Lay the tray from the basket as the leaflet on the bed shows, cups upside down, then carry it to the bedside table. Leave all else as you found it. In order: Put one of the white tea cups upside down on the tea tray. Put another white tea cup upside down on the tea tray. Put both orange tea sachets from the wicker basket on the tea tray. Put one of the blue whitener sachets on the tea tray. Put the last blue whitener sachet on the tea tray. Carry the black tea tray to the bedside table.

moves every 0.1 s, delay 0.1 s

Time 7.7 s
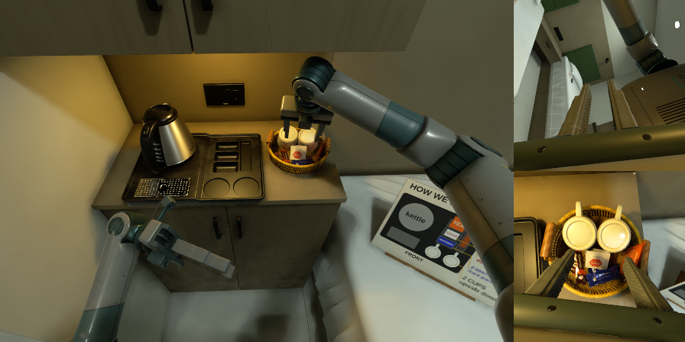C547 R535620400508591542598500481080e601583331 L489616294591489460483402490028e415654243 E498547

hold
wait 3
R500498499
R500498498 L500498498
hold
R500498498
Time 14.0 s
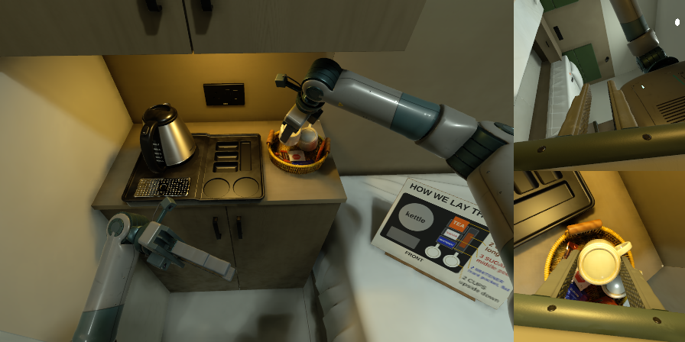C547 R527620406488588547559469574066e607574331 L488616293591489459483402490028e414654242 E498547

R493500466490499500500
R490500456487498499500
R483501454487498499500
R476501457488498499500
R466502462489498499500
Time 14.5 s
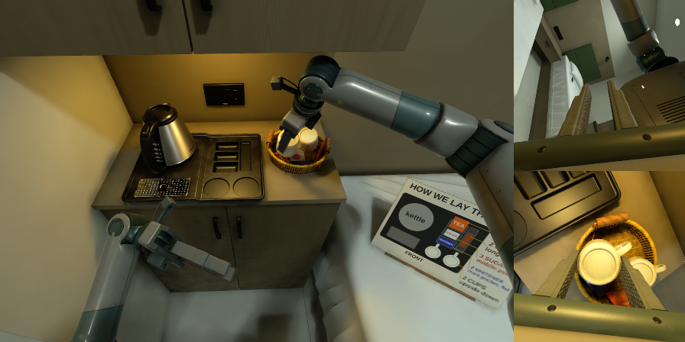C547 R523620393487593534558479579066e606574331 L488616293591489459483402490028e414654242 E498547

R455503466491499499500
R445505468491499499500
R438505469492499500500
R434506468492499500500
R433506468492499500500
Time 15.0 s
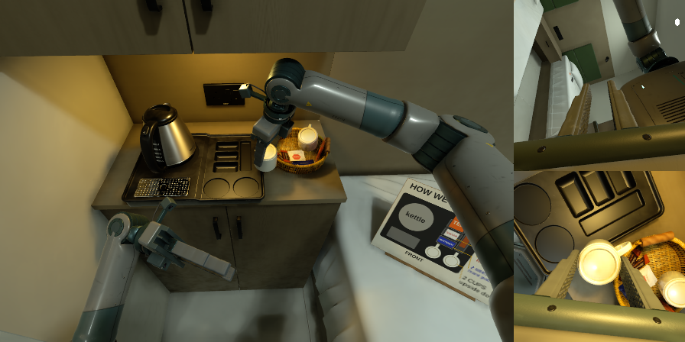C547 R501623378488597520556490582066e588575338 L488616293591489459483402490028e414654242 E498547

R434506468492499500500
R436505469492498500500
R443504472494499500500
R453504477495499500500
R466507482496499500500
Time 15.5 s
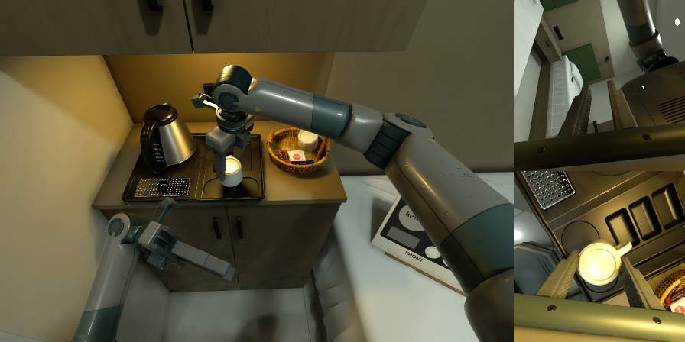C547 R479625368488599511555498584066e570576341 L489616293591489459483402490028e414654242 E498547

R478511488
R488515493
R495517496
R499514498
R501509499
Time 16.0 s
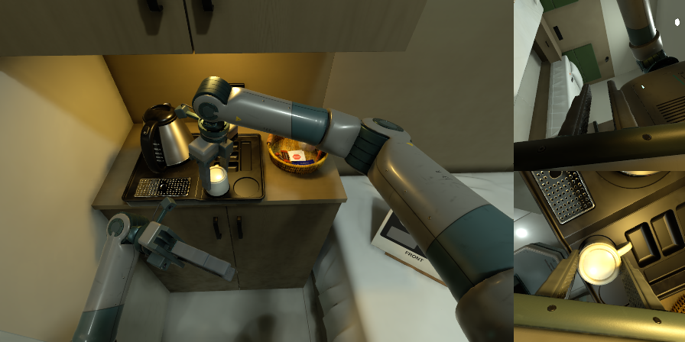C547 R471632364488599507554500584066e560580340 L489616293591489459483402490028e414654242 E498547

hold
R501500499
hold
hold
R501500499500500500516
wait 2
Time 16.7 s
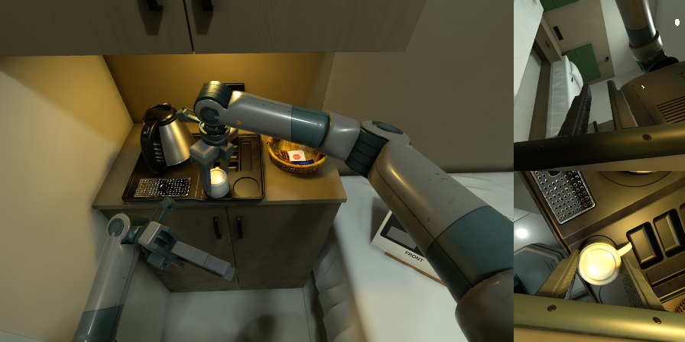C547 R471632364488599507554500584081e561580340 L489616293591489459483402490028e414654242 E498547

hold
R501493499
R501482499
R501473500500501500500
R503470501500502500500
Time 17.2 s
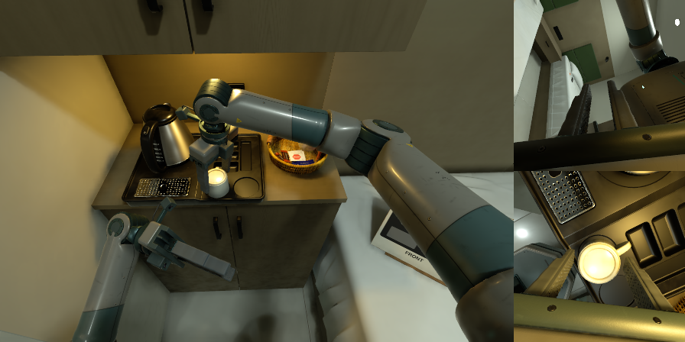C547 R471630364488599507554500584082e561579340 L489616293591489459483402490028e414654242 E498547

R506474502501504500500
R510482505502507501500
R515489508503511501500
R522494513504515501500
R526496516505519502500
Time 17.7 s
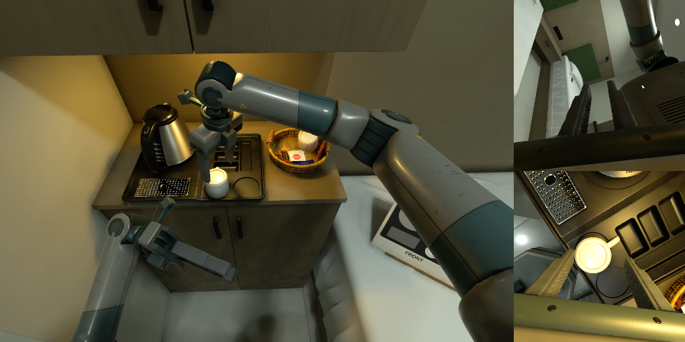C547 R474622366488599510561499579082e563575342 L489616293591489459483402490028e414654242 E498547

R531497519505522502500
R533497520506523503500
R534496521506524502500
R534496521506524502500
R534496520506525502500
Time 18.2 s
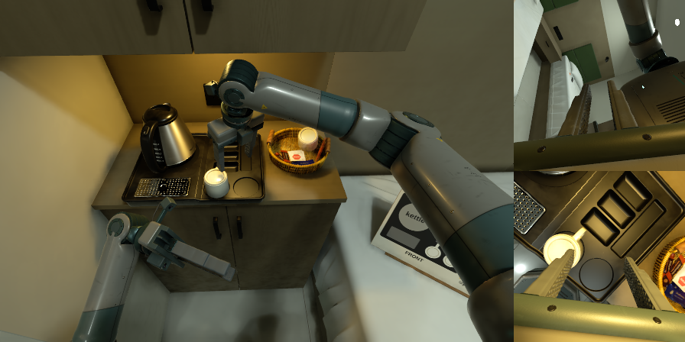C547 R487621375490597522584496554082e574575341 L488616293591489460483402490028e414654242 E498547

R534496520506524503500
R534496520506524503500
R535496521506524502500
R535496520506524502500
R535496520506524502500
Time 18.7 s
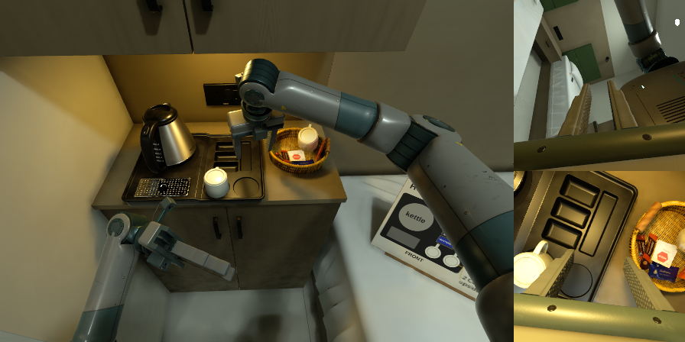C547 R499620383495595531596496526082e581576339 L488616293591489460483402490028e414654242 E498547

R534496519506523502500
R534497519506521501500
R534497519507517500500
R534497519507511499500
R535497519507504497500
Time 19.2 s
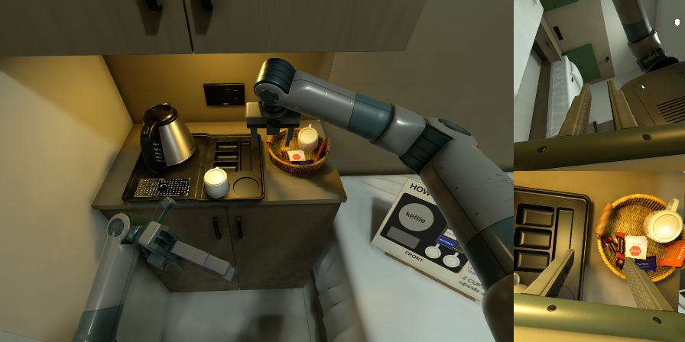C547 R513619391504592539600497497082e588577338 L488616293591489460483402490028e414654242 E498547

R533497517506497495500
R530497515505491493500
R527497514505486492500
R525498513505482491500
R525498512505479490500
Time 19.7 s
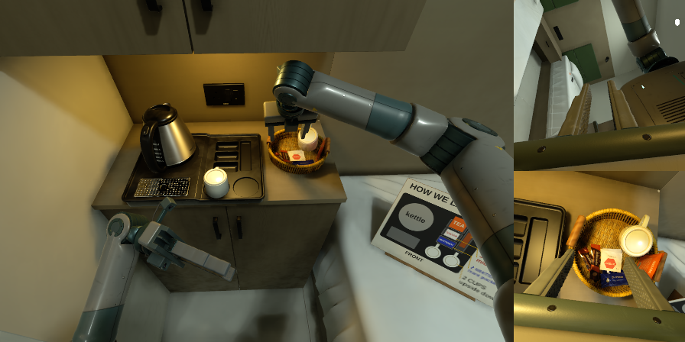C547 R526618399507588548599488507082e599575335 L488616293591489460483402490028e414654242 E498547

R525498512505478490500
R525498512505477490500
R524498512504477490500
R523498512504478490500
R522498511504479490500
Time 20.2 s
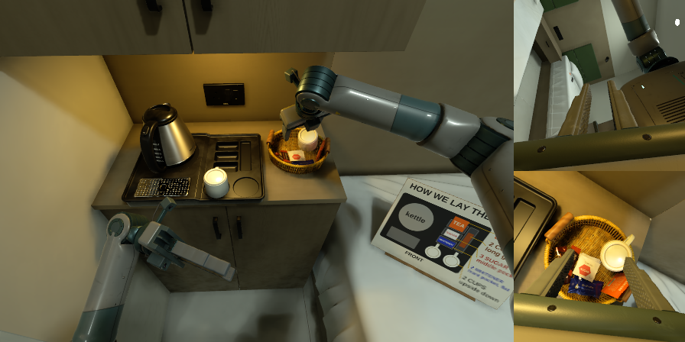C547 R535618404504584554591475533082e608572331 L488616293591489460483402490028e414654242 E498547

R519499509504482492500
R515498507503485494500
R511498505502490496500
hold
hold
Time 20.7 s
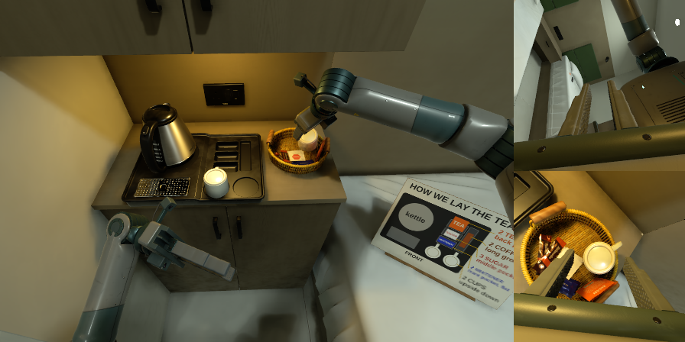C547 R542618407499581558579465550082e616570327 L488616293591489460483402490028e414654242 E498547

hold
R500499499
hold
R500501499
R501508502
R502516506500499499500
R504523509
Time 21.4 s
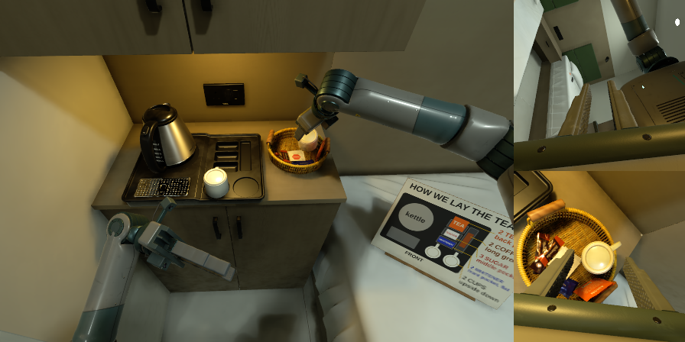C547 R542620408499581558578464551082e616571327 L488616293591489459483402490028e414654242 E498547

R504526510
R504525509501500500500
R504523508
R504520507
R504517505
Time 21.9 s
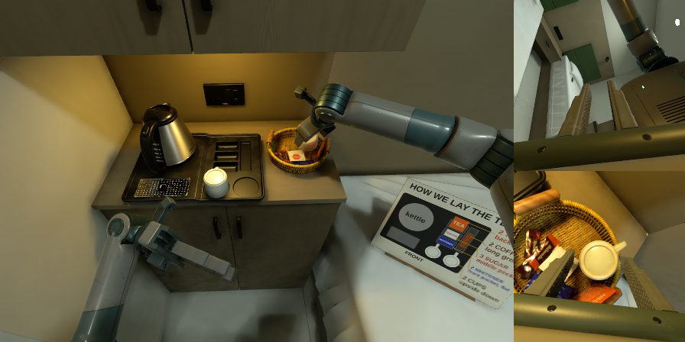C547 R544629412499581558578464551082e616575326 L488616293591489460483402490028e414654242 E498547

R503511504
hold
hold
R500500499500500500481
hold
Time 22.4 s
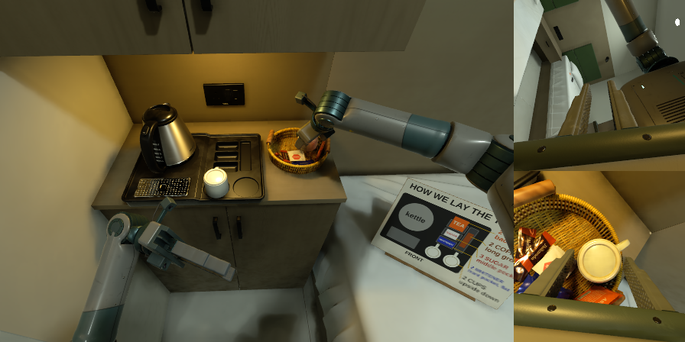C547 R545633414499581559578464551082e615577326 L488616293591489459483402490028e414654242 E498547

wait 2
R499497498
R498491495
R496482490
R495472484
R494467478
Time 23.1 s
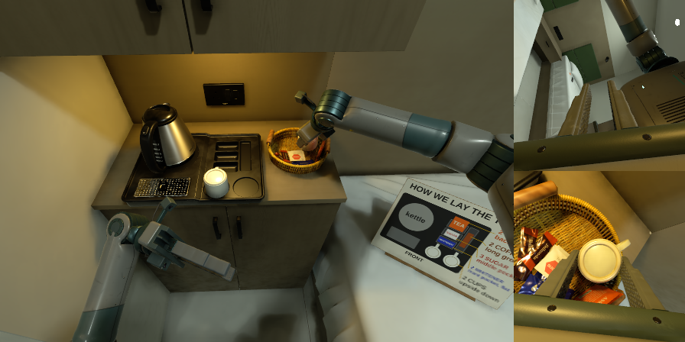C547 R544631412499581558578464551066e616576326 L488616293591489459483402490028e414654242 E498547

R494469478e505484501
R495474480
R497484487
R498490493
hold
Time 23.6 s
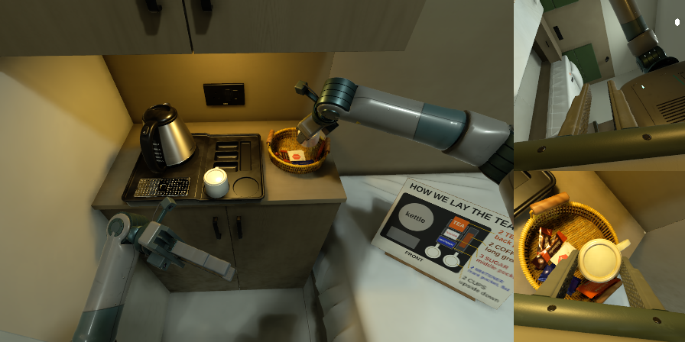C547 R542621405499581559578464551066e618571326 L488616293591489459483402490028e414654242 E498547

hold
hold
R490499490497498501500
R478499480494496502500
R463499468490493503500
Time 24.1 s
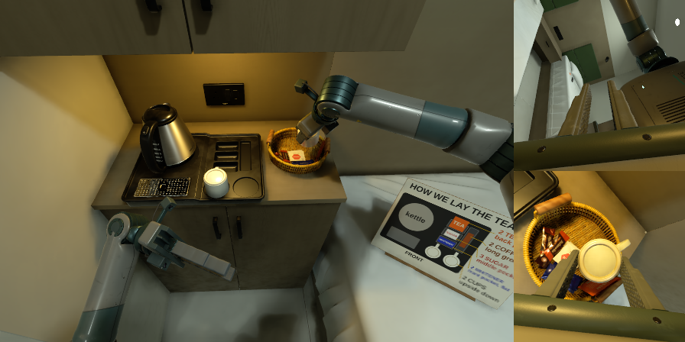C547 R541620403498582557578465552066e618571326 L488616293591489459483402490028e414654242 E498547

R452499459488490504500
R444501453486489505500
R441503450485489505500
R438506449486490505500
R438508450486490505500
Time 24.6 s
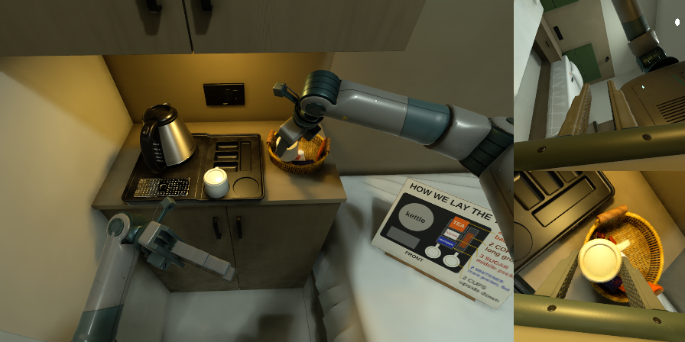C547 R522621387487590541571480567066e610571330 L488616293591489459483402490028e414654242 E498547

R439510452487491505500e464509514
R442511454488491504500e464509513
R450510461490493504500
R460509468492494503500
R473510478494496502500
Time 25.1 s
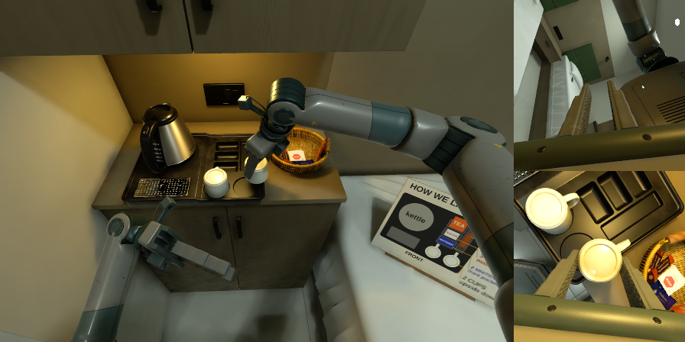C547 R499625369478595524564495577066e597574336 L488616293591489459483402490028e414654242 E498547

R483514485
R492517492498499501500
R497518496
R499512498
R500506499
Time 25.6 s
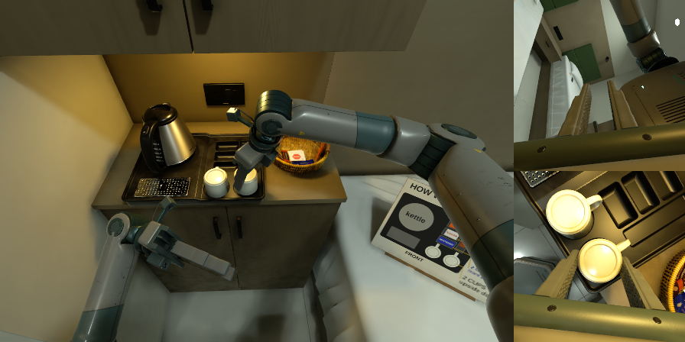C547 R493631365476595519561500579066e591579336 L488615293591489459483402490028e414654242 E498547

hold
hold
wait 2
R501500499500500500516
hold
hold
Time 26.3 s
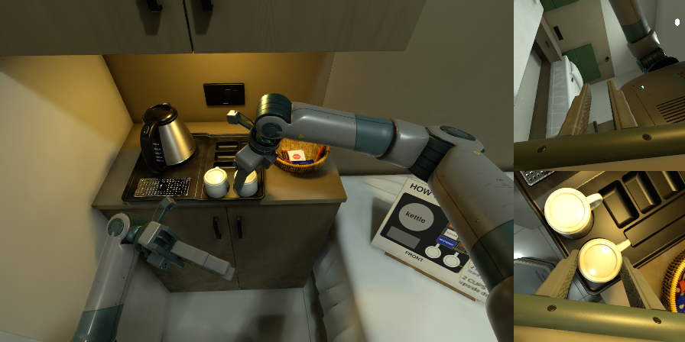C547 R493632365476595519561500579071e591580336 L488616293591489459483402490028e414654242 E498547

R500499499
R500493499
R500482499
R501473499
R501469500501501500500
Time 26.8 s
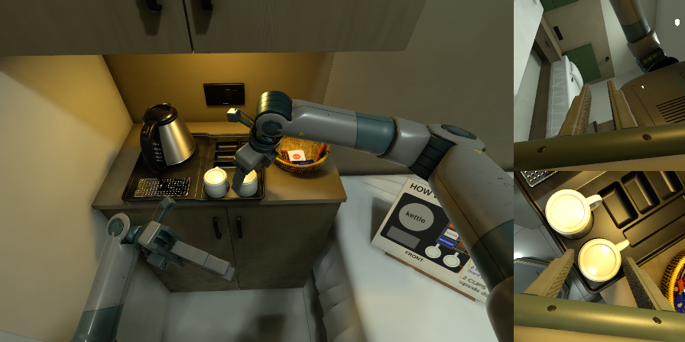C547 R493629365476595519561500579082e591578336 L488616293591489459483402490028e414654242 E498547

R503474503501504501500
R506482506501507501500
R509490510501512501500
R513494514502516501500
R515496518502520501500
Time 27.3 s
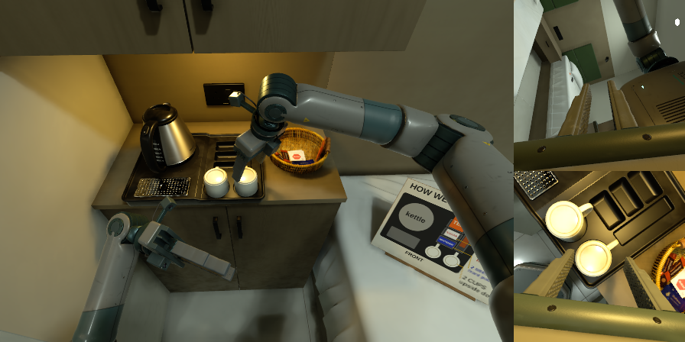C547 R495622367477595522568500573082e592574337 L488616293591489459483402490028e414654242 E498547

R518497521503522501500
R519497522503524501500
R520497522503524501500
R520497522503525501500
R520497522503525501500
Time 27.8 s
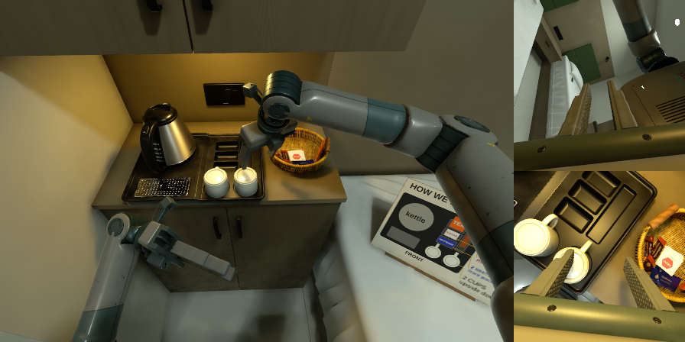C547 R502621376484594531587499549082e594574337 L488615293591489459483402490028e414654242 E498547

R520497522503525501500
R521497522503525500500
R521497522503525500500
R520496521503525500500
R519497520503523501500
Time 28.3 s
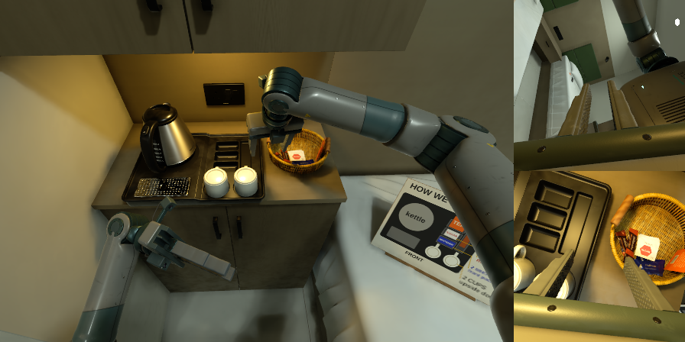C547 R511620386496592539599499513082e593575337 L488615293591489459483402490028e414654242 E498547

R518498519502520501500
R519501519501516501500
R522504522499512500500
R527510527497506500500
R534516534494498500500
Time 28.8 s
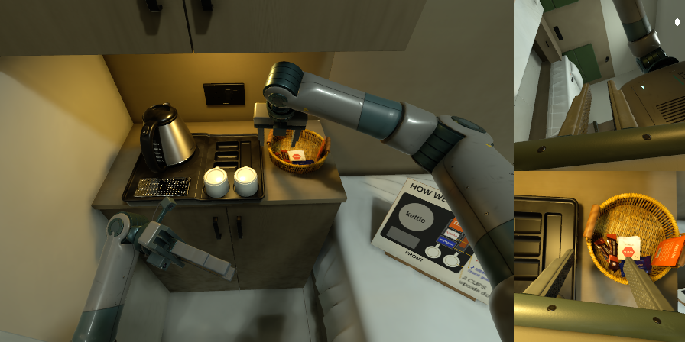C547 R518621394504592539600499491082e592575337 L488615293591489460483402490028e414654242 E498547

R537522537491492501500
R539524538490487501500
R534523533491486501500
R527518526493488501500
R518512517495491501500
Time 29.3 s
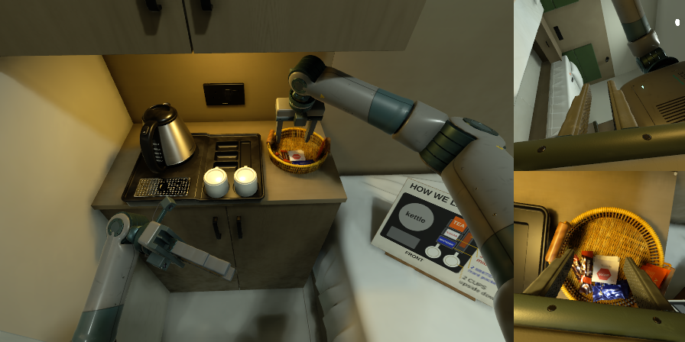C547 R531630408499596528600500504082e596575335 L488615293591489460483402490028e414654242 E498547

R510506509
R504502503499498500500
hold
R500499499
hold
R500500499500500500460
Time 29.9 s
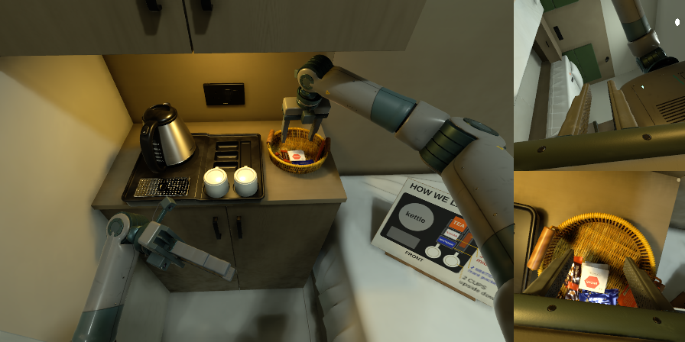C547 R535632412497597524600500510082e597575335 L488615293591489459483402490028e414654242 E498547

R501504502496501499460
R501510505491502499464
R502517509486504499500
R501521511484505499500
R501520510485505499500
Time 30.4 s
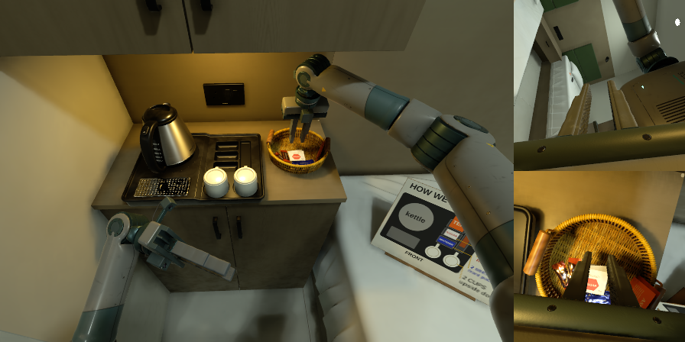C547 R535636414499599514600500507026e587574338 L488615293591489459483402490028e414654242 E498547

R501515507487504499500
R501509503
R501503501496501499500
hold
hold
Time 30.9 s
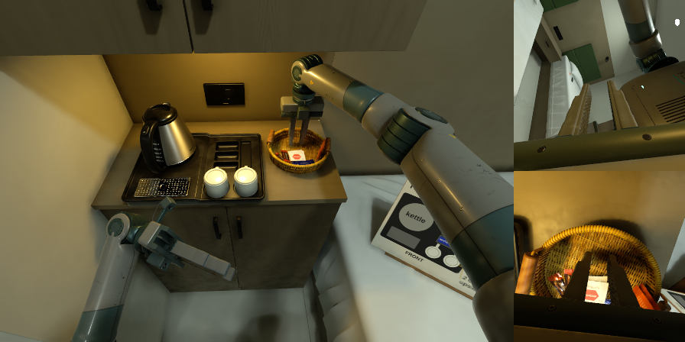C547 R536641416500600500600500503026e576573341 L489615293591489459483402490028e414654242 E498547

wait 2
R500499499
R500500499
hold
R500501498
R500501498
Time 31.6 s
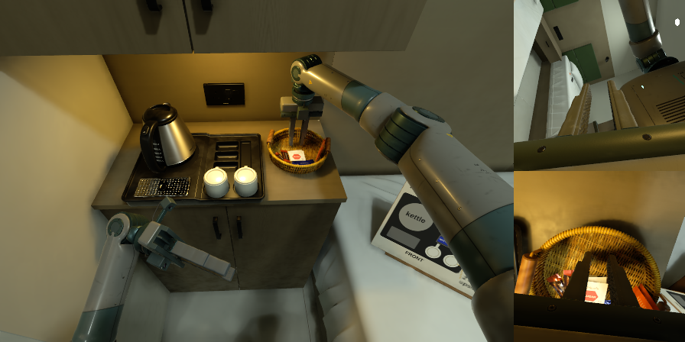C547 R536642417501600500600499503026e575573341 L488615293591489459483402490028e414654242 E498547

hold
R501501499
hold
R500501499
hold
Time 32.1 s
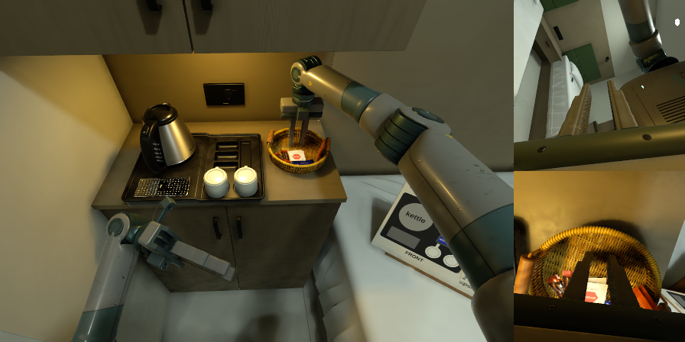C547 R536642417501600500600499503026e575573341 L488615293591489459483402490028e414654242 E498547

R500501498
hold
R501501498
hold
R500501499
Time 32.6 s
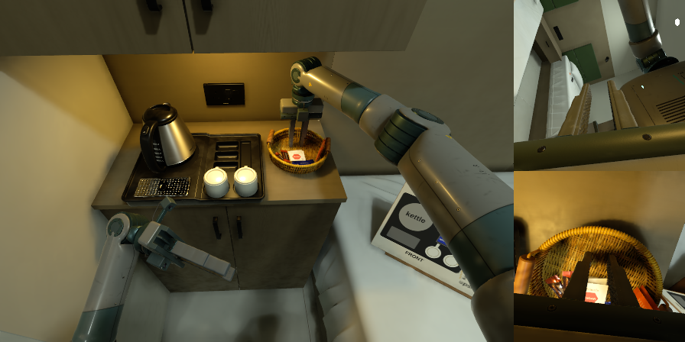C547 R536643416501600500600499503026e575573341 L488615293591489459483402490028e414654242 E498547

R500501499
R500502499
hold
R500499499
hold
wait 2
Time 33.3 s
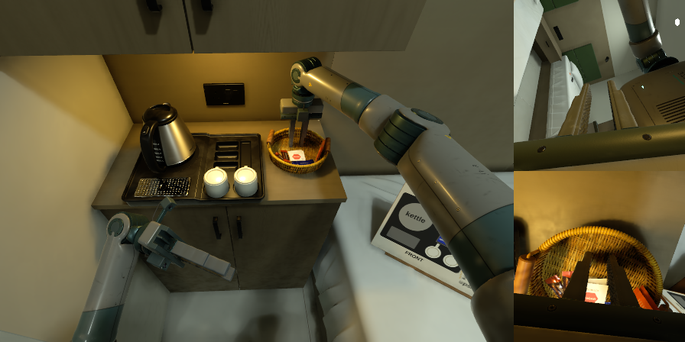C547 R536643417500600500600500503026e575573341 L488616293591489459483402490028e414654242 E498547

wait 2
R500492497
R500485496
R500481492501501500500
R500483487
R500489478
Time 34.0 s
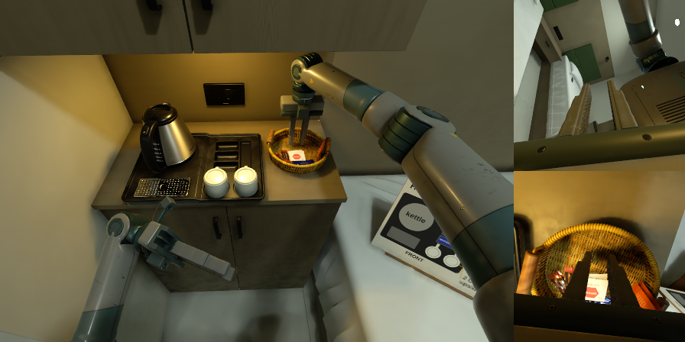C547 R535639415501600501600499502026e579572341 L488615293591489459483402490028e414654242 E498547

R499495470
R499498465499500501500
R499500465
R499502472
R499505480
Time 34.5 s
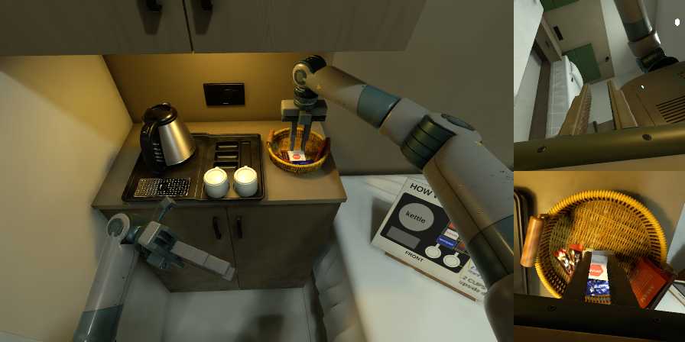C547 R535638403500600501600500502026e590575337 L488615293591489459483402490028e414654242 E498547

R499507489
R500508495
R501506504
R503503511
R503501517
